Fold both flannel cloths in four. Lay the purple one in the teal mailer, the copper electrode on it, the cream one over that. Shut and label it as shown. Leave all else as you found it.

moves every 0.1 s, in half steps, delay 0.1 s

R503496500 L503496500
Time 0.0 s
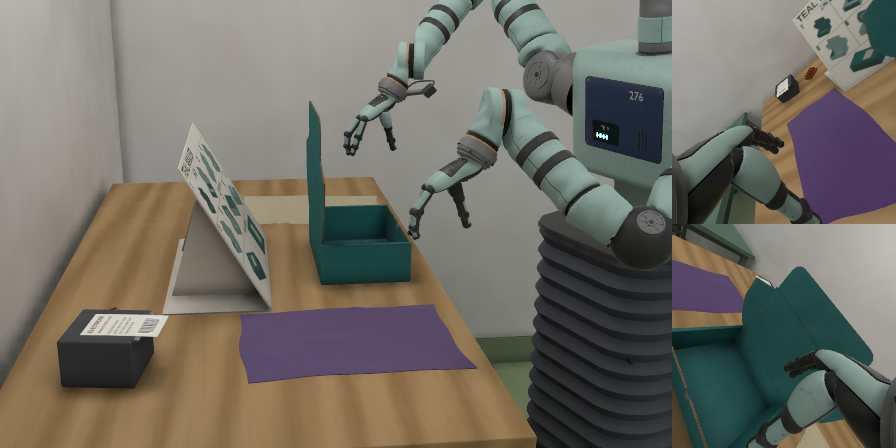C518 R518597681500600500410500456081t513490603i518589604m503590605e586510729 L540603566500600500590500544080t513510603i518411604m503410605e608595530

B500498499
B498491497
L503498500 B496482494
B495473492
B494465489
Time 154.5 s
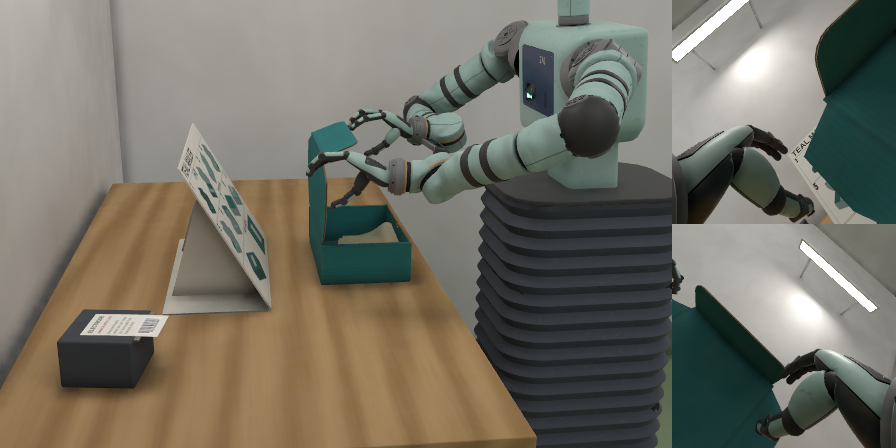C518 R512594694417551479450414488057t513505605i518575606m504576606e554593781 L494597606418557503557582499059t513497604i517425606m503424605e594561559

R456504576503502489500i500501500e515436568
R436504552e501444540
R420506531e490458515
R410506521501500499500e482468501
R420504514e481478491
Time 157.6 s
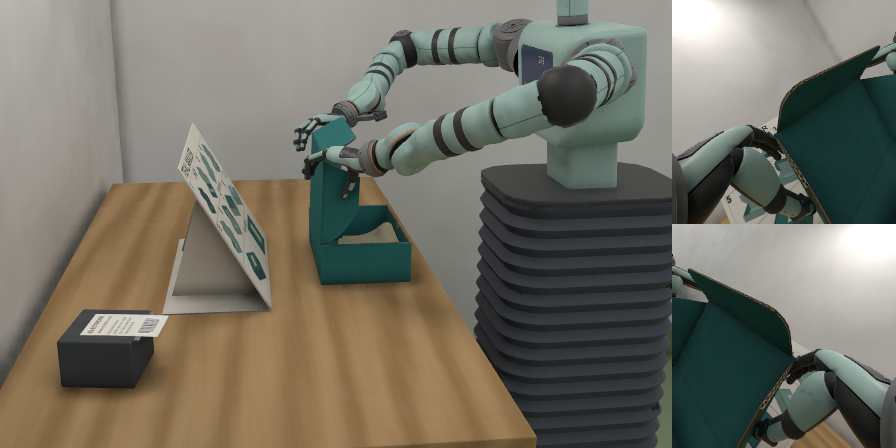C518 R488602691477582447422452459061t513502604i518576606m504576605e543554789 L495601628466582547584549477060t514498605i517425606m503424605e585549562

R516502482502488479500e481452468 L511502523501512477500t503498500
R533504491502494487500t503502500e495478491 L531504518499506487500
R548508502 L548508513
R555516506t503501500 L555514509t503498500
R552520506 L554520508
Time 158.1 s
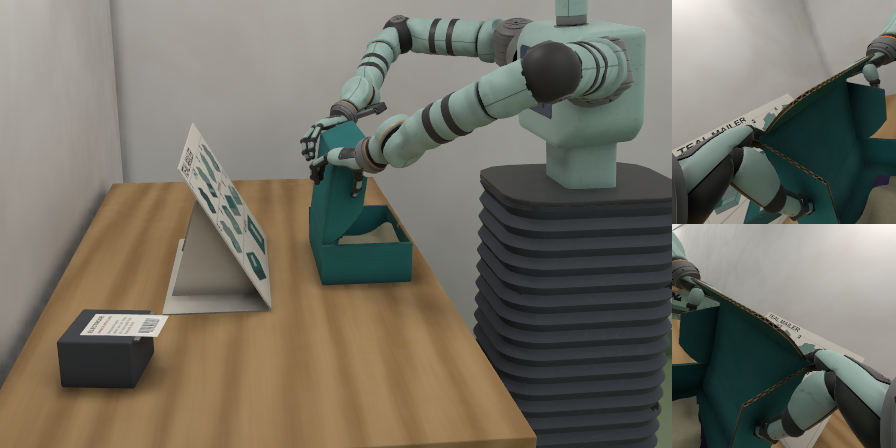C518 R495604688496585447420466452059t513504605i518576606m504576605e541547786 L501604633484585550589535470059t513496605i517425606m503424605e581542565

R548528504t502500500 L546528506
R545532504 L541534506501500499500t502500500
R541536506t502499500i500498500 L538536506
R537540507499502501500t501499500 L537538504501498501500
R531538507498506504500i499496500 L534536501501494504500t501500500e522540491
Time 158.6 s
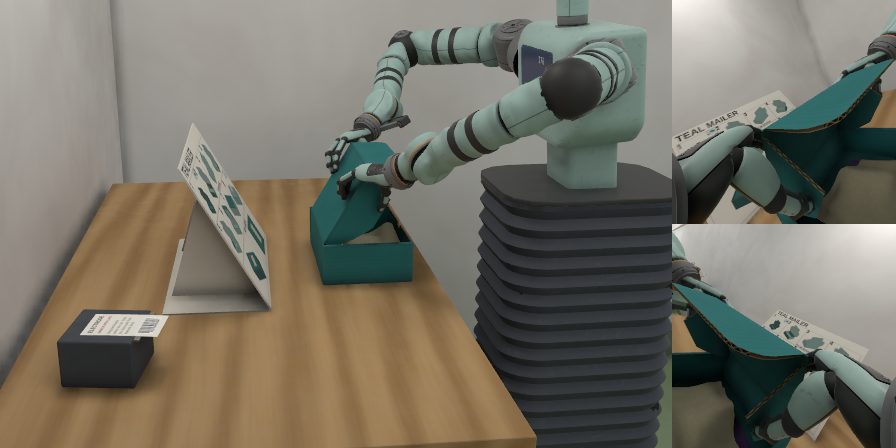C518 R506611689495585447420465452060t514504605i518578605m504576605e545557791 L512611634484585550589535470059t514496605i518423605m503424605e587548561

R525532507498508504500i499496500 L528528501503490506500t501500500i500503500e519534494
R515518505499506501500i499496500m499499501 L514516500m500501500
Ri499496500m499498501 Li500503500m500502500
R501500501500502500500
Ri499495500m499497500
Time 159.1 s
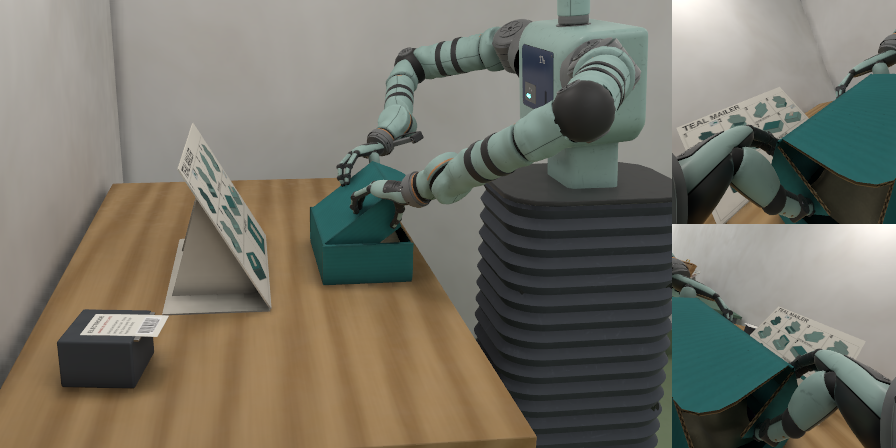C518 R512619690490584447419463456063t513502605i518577605m504578605e548567793 L518619634478584551589538475061t513497604i518424605m504423605e591555559

Rt502502500m499497500 Li500502500m500502500
R501496504t502499500i500498501m499499500 Lt501501500i500499500m500499499
R498484513509506495500i500499501e487464495 L506498500
R498470521517512492500e480434494 L509498497499498499500t501501500
R501454524524516491500i500501500m500501500e478416488 L509498495m499500500
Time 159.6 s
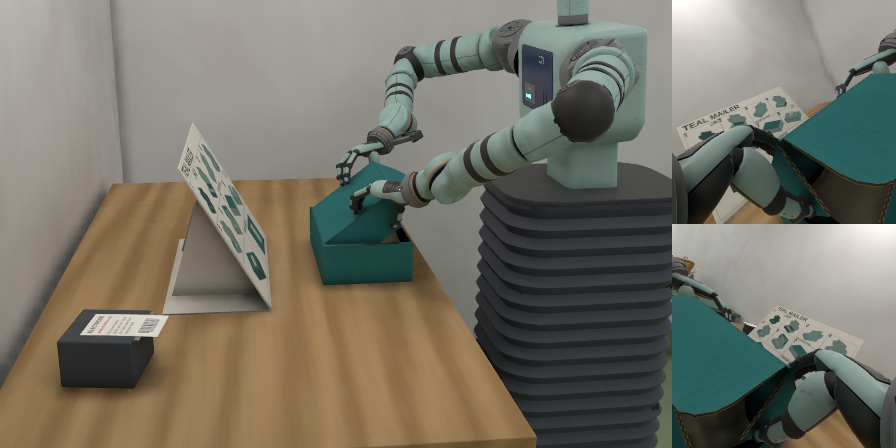C518 R512618691490585449417465457063t513501604i518576605m503577606e547564793 L519619634478584550589538475063t513498604i518423605m504422605e592555559

R506440521531520490500t501500500i500502500m501501500 L507498496t501502501
R520430504536526486500t499500500i500503500 L506498497500498500500
R533426483537528484500 Li499502501m500501501
R541444456534528487500m500501500e453416388 L503500500t502500500
R541468432533528491500t499500500 Lt501497500i499506500m500503500
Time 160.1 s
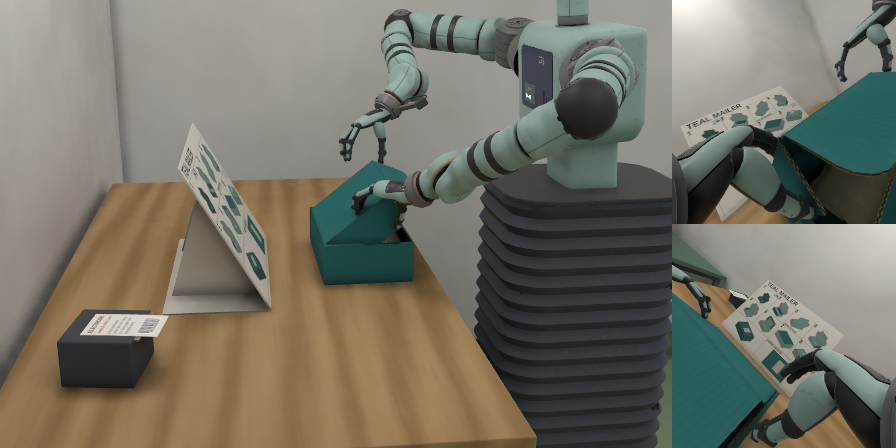C518 R516603694493597476406486468064t514501604i518578606m504577606e540540783 L520619633478584550590538476066t512500605i518421605m503421605e593554559

R538488418529528493500 Lt501494500i500507500m500504500
R535504418523524495500
R525526439513514499500
R513542461503504503500 L501498501499500499500
R505540476500500503500 L486496497495504494500
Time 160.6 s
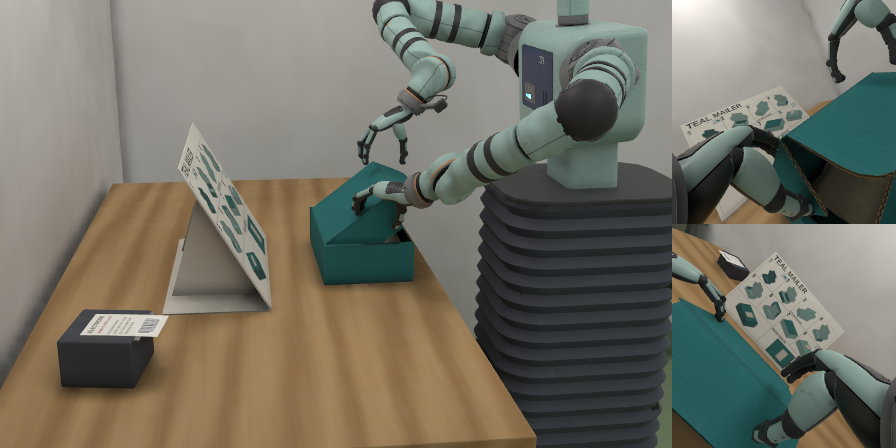C518 R525603675497600500401497488065t513501604i518578606m503578606e532530745 L520619633478584550589538476061t512497605i519423605m503422605e592555559

R505532485 L465496489489510488500
R503516492499500501500 L438506484481518482500t500496500i499506500m500504500
L416516480472524479500t500505499i500495500m500498500
L409528484471524481500i500494500
L418542492472520485500
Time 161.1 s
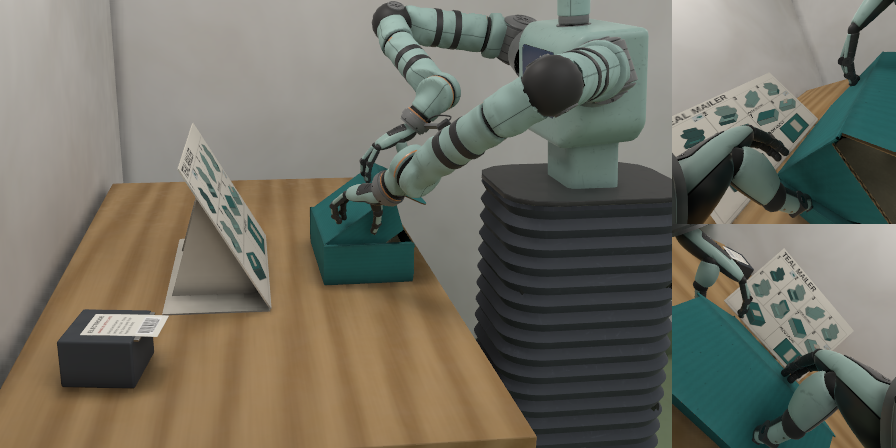C518 R525610671495600500401495489066t512500604i517579606m503579605e531536739 L507622629495592540589522460054t513494605i518428605m503425605e577545567

Rt501501500i501499499 L452562498481512491500
L486572502t500501500
Rm500499499 L510552502496500501500
Ri500499500 L521524502
Rt501501501
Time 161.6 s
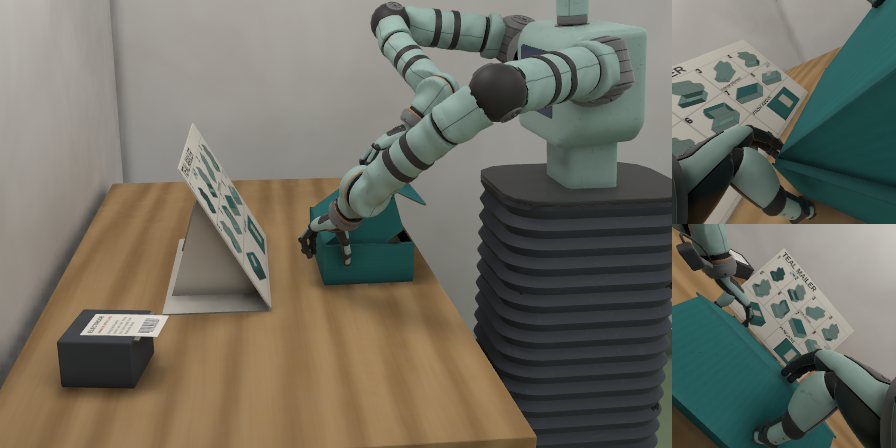C518 R525610671495600499401495489066t512500604i518578605m503579605e531536739 L496637627507596527585508448064t513500604i518422605m503422605e563552579

Rt501501501 L506500503500500500500
Rm500499501
Rt501501500i500499501 L503496503
hold
R501500501t501499500i500502501m501501501
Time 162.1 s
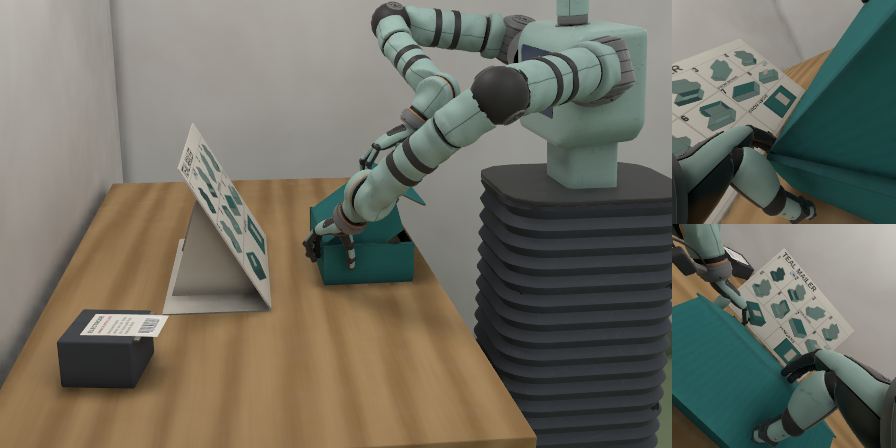C518 R525610671495600499401495489065t513500605i518578605m503578605e531536739 L498639627506596526585509448064t513500604i518422605m503422605e564552578

R496508501498500504500t501498500m501502500
R490516501500500508500t501498500
R484520501500500511500t501499500i499501500m500502500
R480522499498500513500
R480524499497500511500
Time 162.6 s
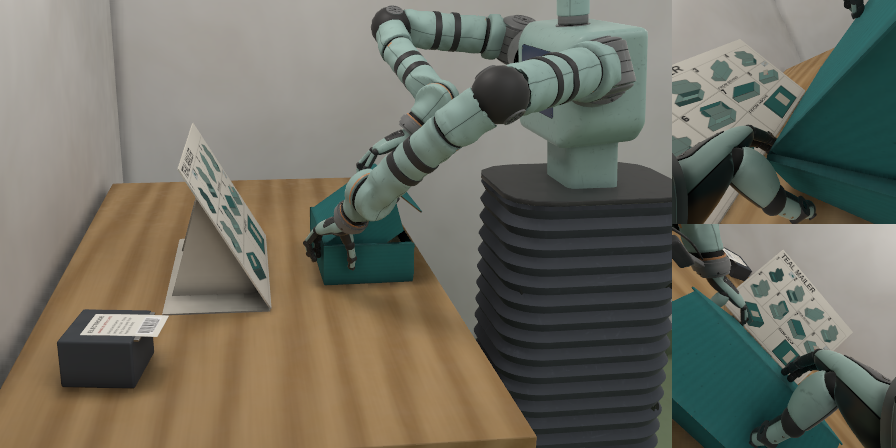C518 R523613671490599499401490488071t513497604i518581606m504580605e531539738 L498639627506596526585509448064t513500604i518422605m503422605e564552578

R480524499498500507500t500503501i500501500
R482524501500500506500t500509501i500497500m499498499
R487522501498500507500m500497500
R501522501497498511500
R514524503498500513500
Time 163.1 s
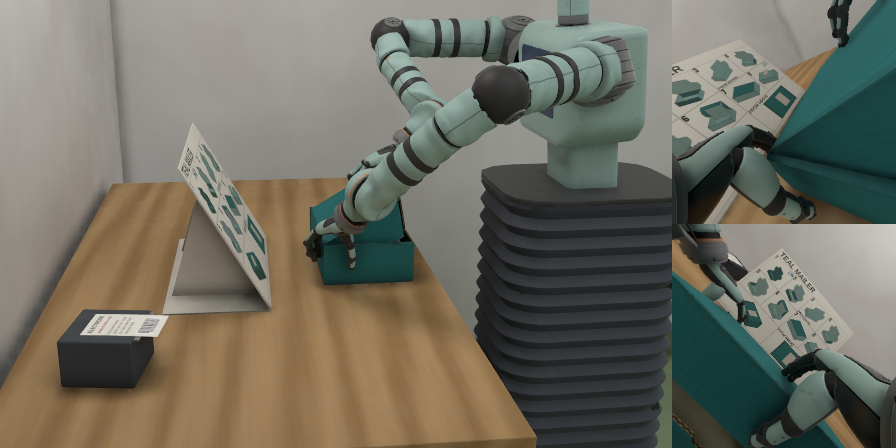C518 R518620670483599498402483489070t513497604i517579606m503580605e531545737 L498639627506596526585509448064t513500604i518422605m503422605e564552578

R520524504500500503500m500499500
R520524504500500492500
R518518502502500479500t499506501
R517510501505500468500t500507501
R511510500504500463500t500509501i500494501m500493501e498494515
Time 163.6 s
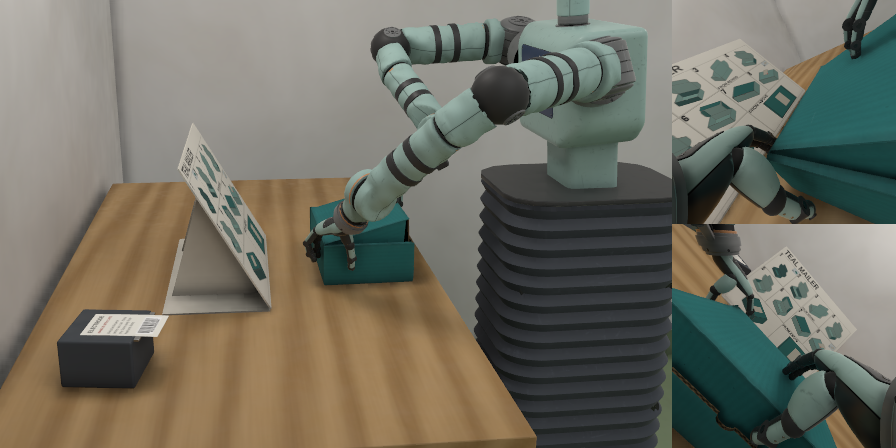C518 R522626670485599499402485488073t513498605i517583605m503585605e531549736 L498639627506596526585509448064t513500604i518422605m503422605e564552578

R504512502501500466500t500508500i500494501
R504510502501500477500t500506500m500494501
R503508503t500501500
Rt500491499i501504499m500499500
R503502503500500497500m500499500
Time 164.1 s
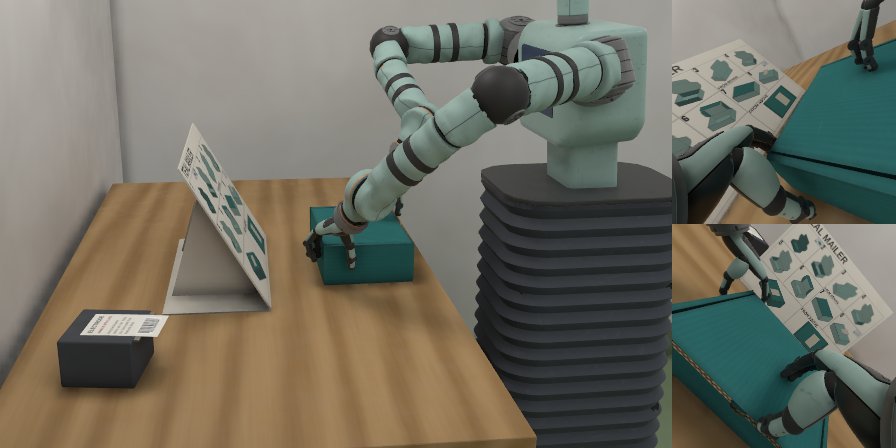C518 R523629670508600501401508488058t513508605i517576606m503581605e530549738 L498639627506596526585509448064t513500604i518422605m503422605e564552578

hold
hold
R503490503t500503500i500497500m500496501 L499488499t500502500i500498500m500497500
R503478503t500509500i500491500m500490500 L495474494i500497500
R500462508t500513500i500487500m500488500 L496454490
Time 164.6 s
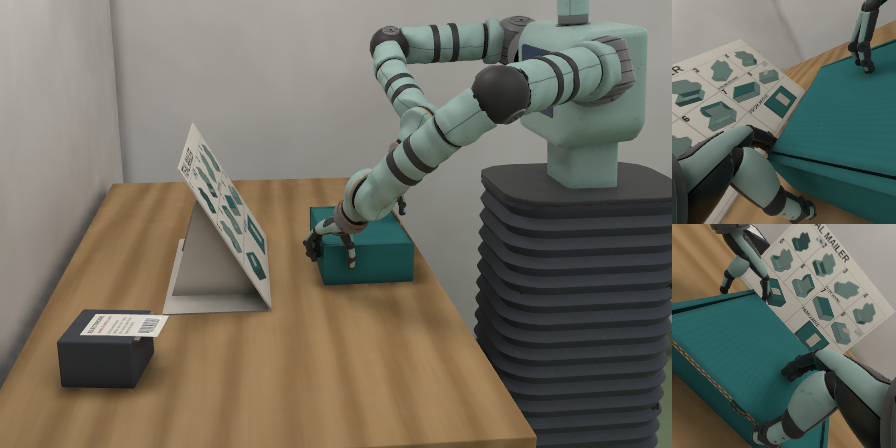C518 R524628670509600501401509488068t513499604i518580605m503580605e530549739 L498638627506596526585509448065t513500604i518422605m503422605e564551578

R495448515t500512500i500487500m500488500 L499436484
R491444528t500512500i500488500m500488500 L505422476499498501500e522446482
R484444539500498500500t500504500i500497500m500499500 L511416471499496501500
R483458540500494503500t501514498i499491499m500496499 L514436451498488507500
R483474538498490504500t500501500i500498500m500496500 L517464427495478515500
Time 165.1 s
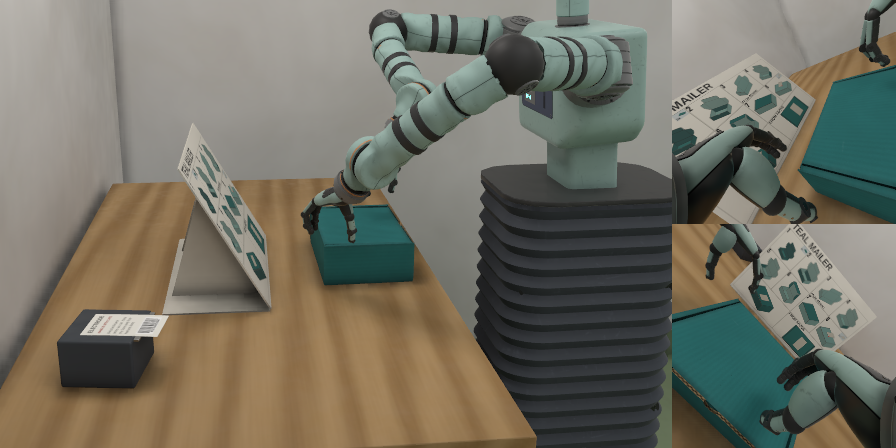C518 R521615676509600501401509488036t513515604i518563605m503564605e530540747 L498621621505597526586509450069t513502604i518419605m503419605e569538574

R485486533498486504500t500505499i500495499m500496499 L519484411494472520500
R486492532498484504500t501516496i500488498m500492499 L520496404492468521500
R486494532498484504500t499500500i500500501m500500501 L519500403492466521500
R488494534498484504500t499495501i500504501m500500501 L519500403492466521500
R486494535497484506500 L520498404492466524500
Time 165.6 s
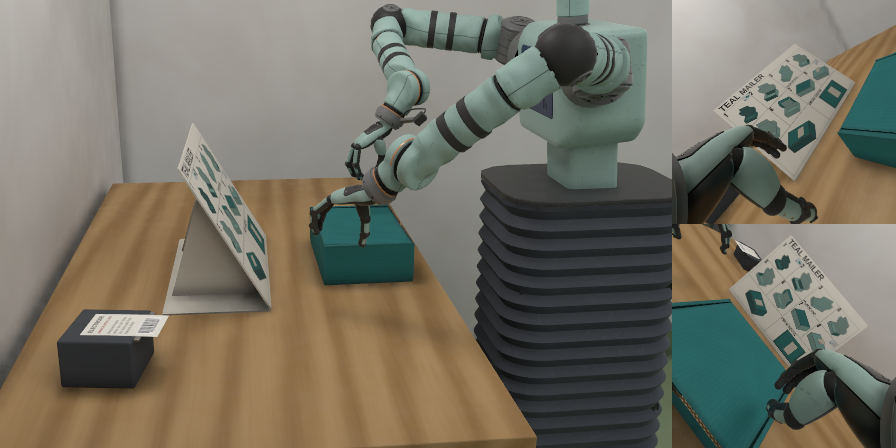C518 R516612685504600500403504474015t514528602i518553604m503558604e532539761 L501617596481596518594524474069t513502604i518419605m503419605e586536563

R486494535497484506500 L520498404492466524500e556526475
R488494534498484504500 L520498404492466524500
R488494534498484504500 L519500406492466524500
R485494533498484504500 L517502404492466524500
R485492533497484506500 L517500404491466522500e514516495
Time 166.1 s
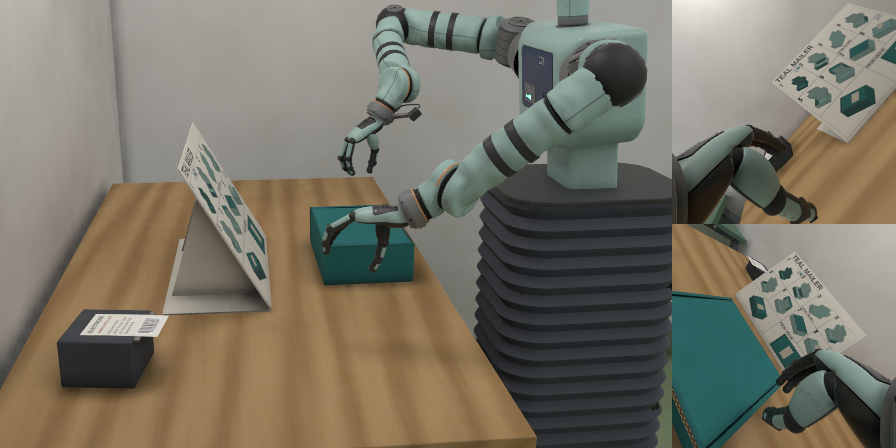C518 R512611694500600498409499459030t512518604i518561605m503560605e536540774 L505617568456590501590544502069t513502604i518419605m503419605e602542556

R486494535497484506500 L517500407491464522500
R486494535498484504500 L517500407492466524500
R486494532498484504500e520490536 L516502406492466524500
R488494531497484506500e520492530 L514502410491466522500
R489494527498488504500 L512500428492472518500
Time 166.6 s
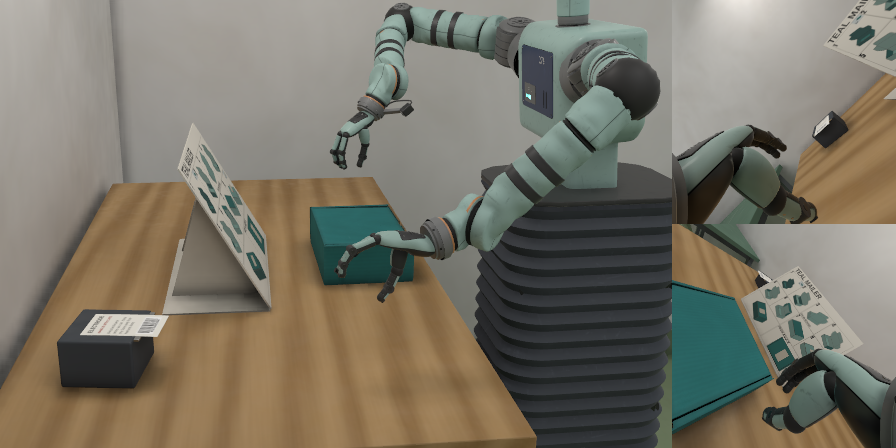C518 R507610703496600496416494445030t512518604i518561605m503560605e541539785 L509618540441578478574563526069t513502604i518419605m503419605e605547555

R494494520500492503500 L509500451495480513500
R497496511499496501500 L505500476
R500498506 L503496494499496501500
L501496501
hold
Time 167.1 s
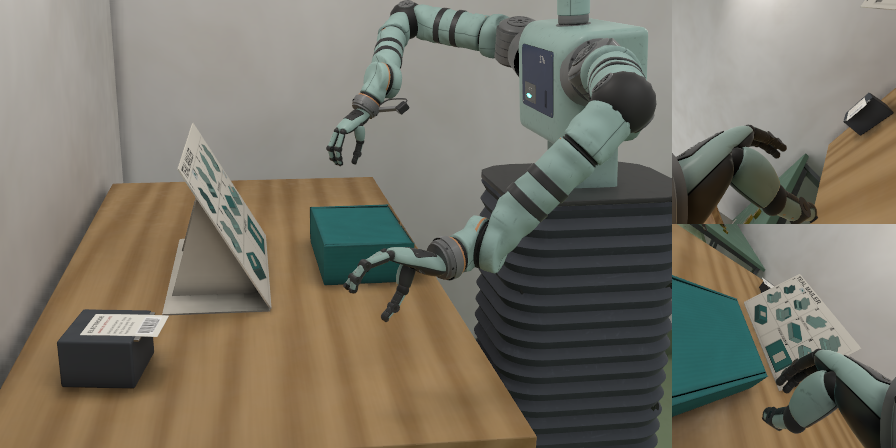C518 R505609707493600495421492440030t512518604i518561605m503560605e544538790 L511618527438571466562571534069t513502604i518419605m503419605e605551555

hold
hold
L500494503
hold
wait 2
B499503497
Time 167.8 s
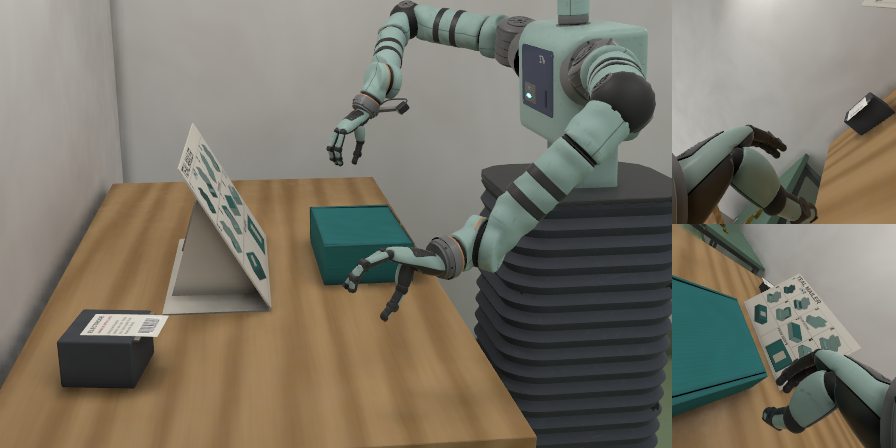C518 R505609707493600495421492440030t512518604i518561605m503560605e544538790 L511618527438571466562571534069t513502604i518419605m503419605e604551555

B498511488
L503498500 B496522476
B494533465
B492543454
B491552445
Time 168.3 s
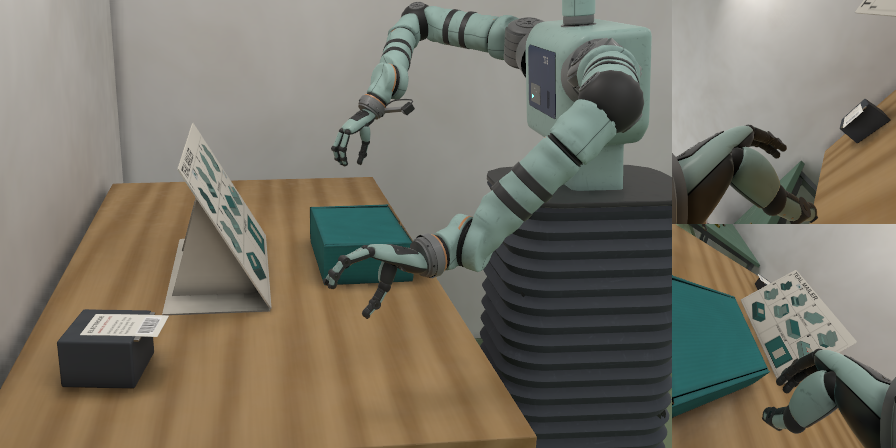C518 R509609708493600495417491446030t512518604i518561605m503560605e554538786 L502617528436571470565571529069t513502604i518419605m503419605e598551548

B491558439
B491561435
B490562434
B490561435
B491558438
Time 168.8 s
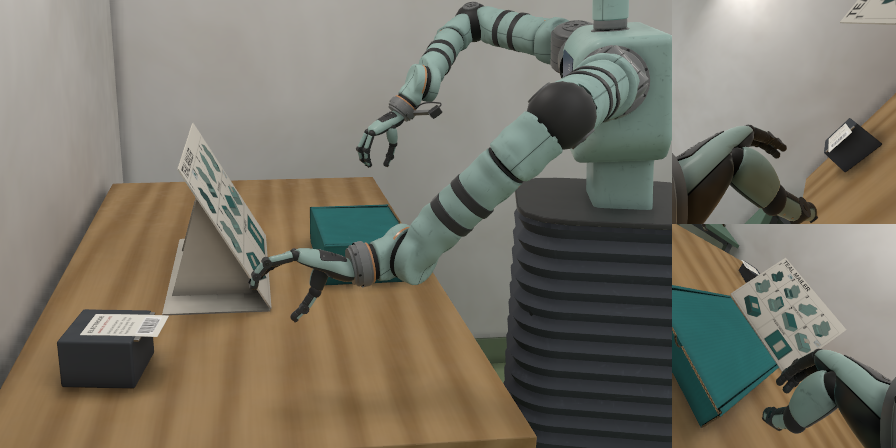C518 R523609701492600497406492467030t512518604i518561605m503560605e586538769 L475618529431571486570571514069t513502604i518419605m503419605e572552527

B492552445
B493544453
B494534463
B495523475
B497512487
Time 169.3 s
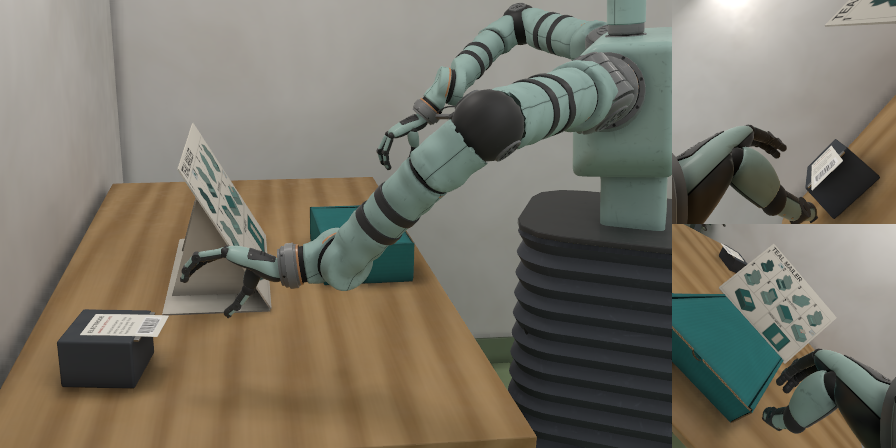C518 R533609695492600499402492485030t512518604i518561605m503560605e608538749 L453618535430571500571570500069t513502604i518419605m503419605e547551515

hold
hold
hold
hold
hold
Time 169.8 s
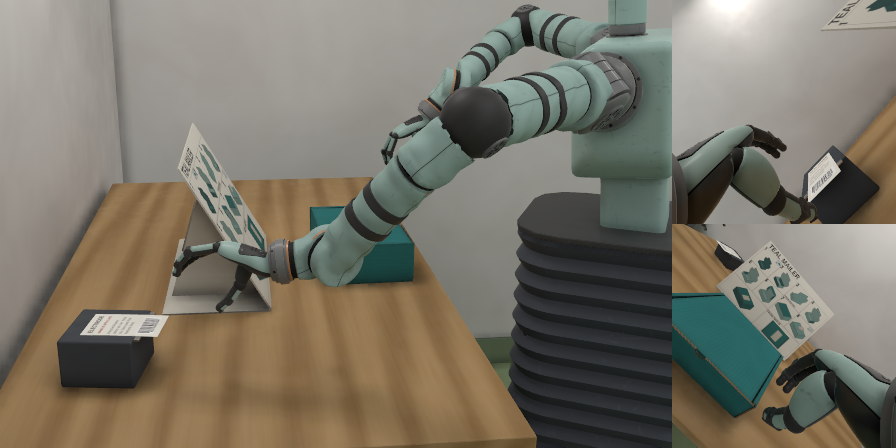C518 R535609695492600498401491488030t512518604i518561605m503560605e611538746 L449618538429571502571571498069t513502604i518419605m503419605e544551514

hold
hold
hold
Rt500501500m500499500 L500498503t500498500m500501500
Rt500505500i500495500m500495500 L489510502t500492500i500506500m500506500
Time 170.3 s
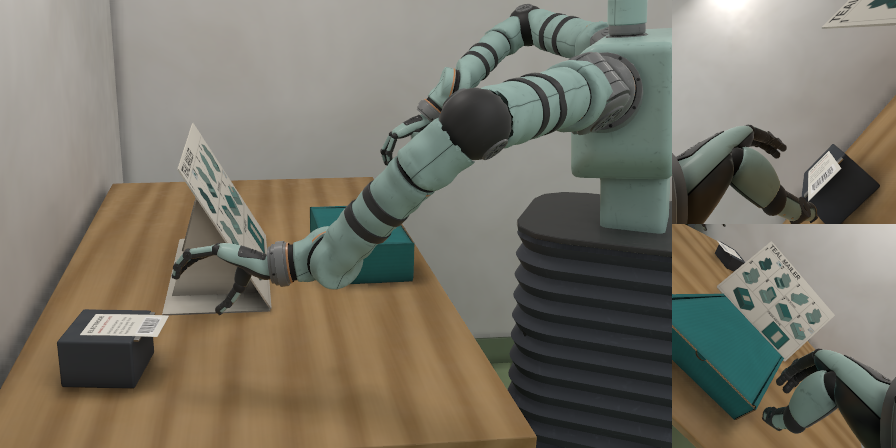C518 R535609694492600499401492488030t512518604i518561605m503560605e611538746 L449618537429571502571571498069t513502604i518419605m503419605e544551514

L477526502t500487500i500511500m500512500e488542514
Rt500505500i500495500m500495500 L463542504500502500500t500487500i500511500m500512500e485566522
Rt500504500i500495500m500495500 L455550504t500488500i500511500m500512500e480578535
Rt500503500i500495500m500495500 L459540503t500498500i500508500e485568536
Rt500503500i500495500m500495500 L469524502t500492499m500502499e486552532
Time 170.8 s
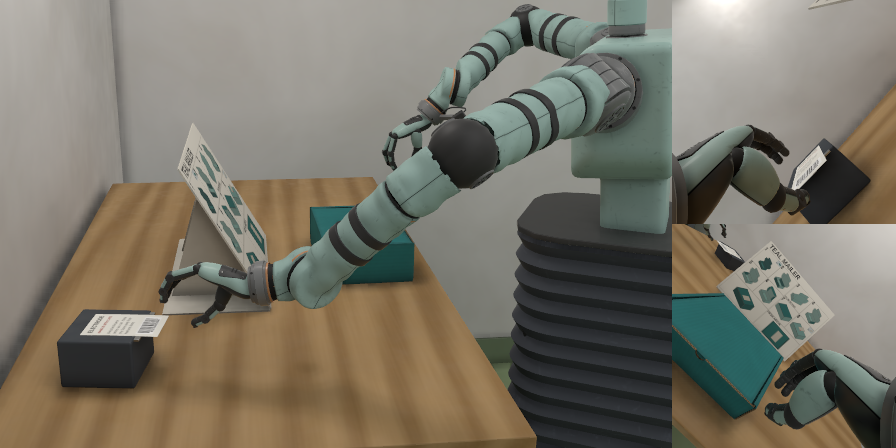C518 R535609694492600499401492488018t512524604i518555605m503554605e611538746 L441627538430571503571570497043t513488604i518431606m503432605e541564519

Rt500504500i500495500m500495500 L474512502t500501500i500502500m500502500e491542528
Rt500504500i500495500m500495500 L477506502t500497500i500504500m500503500e492536527
Rt500504500i500494500m500495500 L482504501t500495500i500506499m500502500e492528524
Rt500504500i500494500m500494500 L487502501t501480496i499514497m500506499e494520520
Rt500504500i500494500m500495500 Lt499500500i500501500m500501500
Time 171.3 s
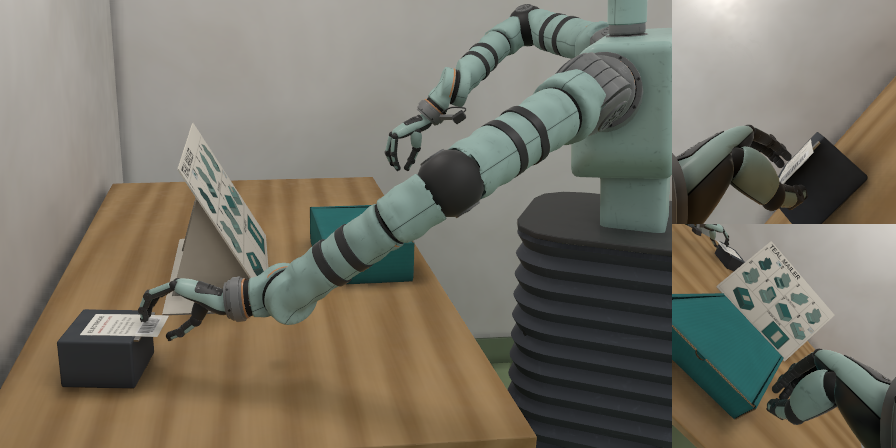C518 R535609694492600499401492488007t513528604i518548606m503548606e611538746 L433632538430571503571570497034t513484604i518438606m503437605e538575526

Rt500504500 L501496501t500503501i500497501
Rt500504500 Lm500499501
Rt500505500
Rt500504499i500497499m500498499
Rt501506498i500496499 Lt500501500
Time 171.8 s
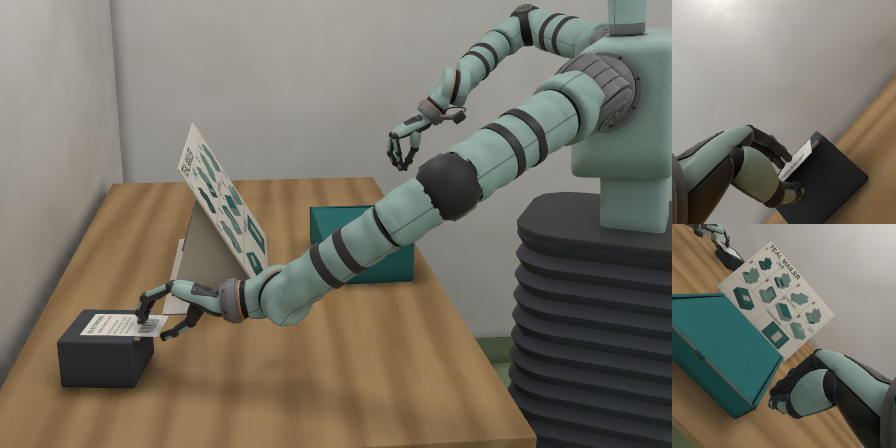C518 R535609694492600499401492488000t512533605i518542605m503542606e611538746 L432633538430571503571570497028t513481605i518440606m503439605e538576527

Rt501503498i500498499m500499499
Rt501504498i499498499
Rt501504499i499497499 Lt500498500i500502500m500502500
Rm500499500 Lt500494500i500506500m500506500
hold
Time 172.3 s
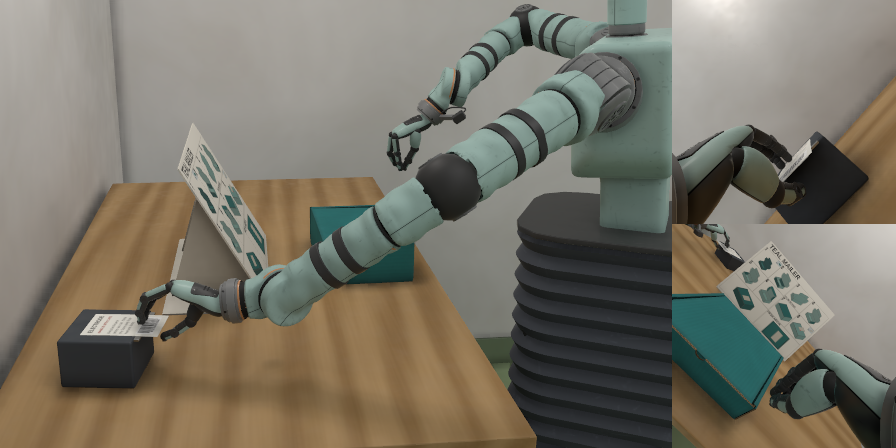C518 R535609694492600499401492488000t512534604i518542606m503541605e611538746 L432633538430571503571570497027t513481605i518441606m503440606e538576527

Lt500495500i500506500m500506500
Lt500496500i500506500m500506500
Lt500496500i500506500m500506500
Lt500495500i500506500m500506500
Lt500495500i500505500m500501500
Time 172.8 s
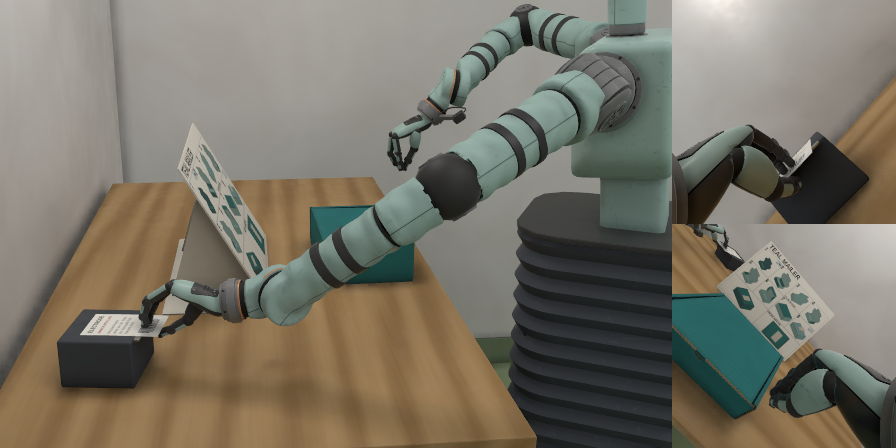C518 R535609694492600499401492488000t512534604i518542605m503541605e611538746 L432633538430571503571571497012t513474605i518449606m503448606e538576527

Lt500495500i500501499m500500499
Lt500494500
Lt500496498i500506498m500504498
Lt500493497i499509497m500506498
Li499509498
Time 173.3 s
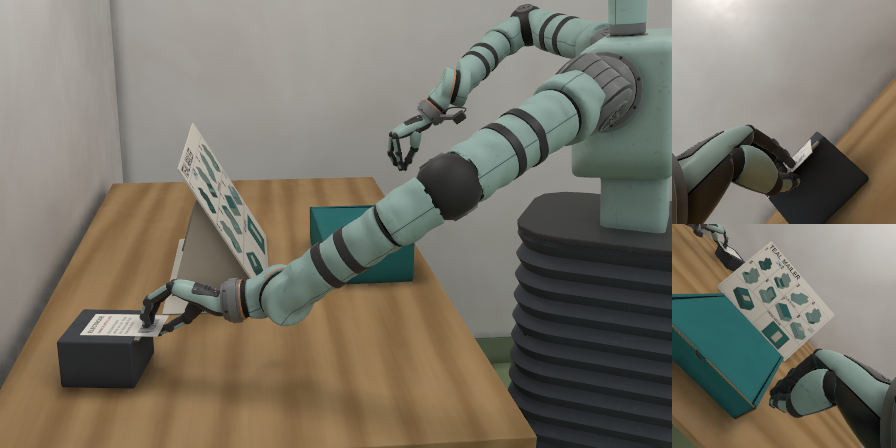C518 R535609694492600499401492488000t512534604i518542605m503541605e611538746 L432633538430571503571571497008t513470605i518450606m503448606e538576527

L501498501
L501500501500500500500i500507498m501504499
L506498500
Rt500503498i500498499 L508492500
L513484499t501495499i499508498m500504499e511496482
